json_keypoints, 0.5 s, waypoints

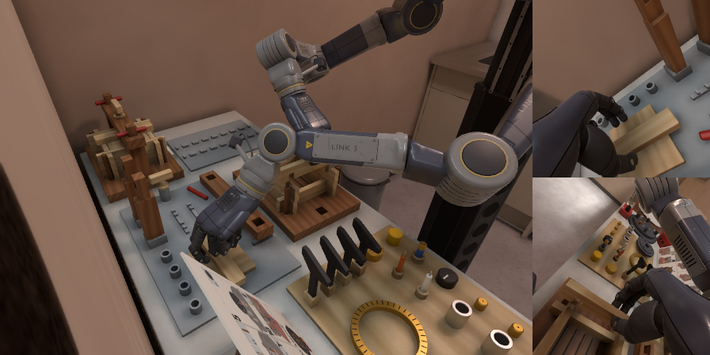R 473 -1 150, -1 6 -100, -22 97 6, 7, tips 14 36 124, 23 58 125, 6 58 125, -10 42 56, -22 42 51. L 719 103 59, 8 2 -100, -97 -24 -8, 46, tips 15 -16 124, 24 -78 125, 6 -78 125, -10 -40 66, -22 -39 60. Base. Camera 788 543 549, -29 -75 -59, -93 36 0
{"right": {"points": [473.3, -7.6, 270.1, 475.5, -13.6, 149.5, 469.7, 12.4, 151.0], "thumb": [14.5, 36.3, 124.1], "index": [23.4, 57.8, 125.0], "middle": [5.9, 58.2, 124.8], "ring": [-10.4, 42.4, 56.3], "little": [-21.7, 41.6, 51.1]}, "left": {"points": [709.9, 100.8, 178.3, 686.9, 94.6, 56.1, 751.2, 110.8, 61.3], "thumb": [14.7, -16.1, 124.3], "index": [23.9, -77.6, 125.4], "middle": [6.1, -77.6, 125.2], "ring": [-9.6, -40.2, 66.3], "little": [-21.7, -38.7, 59.6]}, "base": [0.0, 0.0, 0.000]}

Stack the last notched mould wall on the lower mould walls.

{"right": {"points": [473.2, -8.9, 245.7, 474.6, -11.8, 125.3, 470.5, 7.7, 126.5], "thumb": [16.8, 55.8, 116.6], "index": [21.8, 48.5, 121.5], "middle": [5.8, 50.6, 121.1], "ring": [-10.2, 42.2, 56.3], "little": [-21.0, 41.2, 51.5]}, "left": {"points": [709.8, 99.9, 178.5, 686.8, 93.8, 56.2, 751.3, 110.0, 61.5], "thumb": [14.8, -15.9, 124.3], "index": [23.9, -77.4, 125.7], "middle": [6.1, -77.3, 125.2], "ring": [-9.7, -40.4, 65.5], "little": [-21.4, -39.2, 59.3]}, "base": [0.7, 0.3, 0.000]}
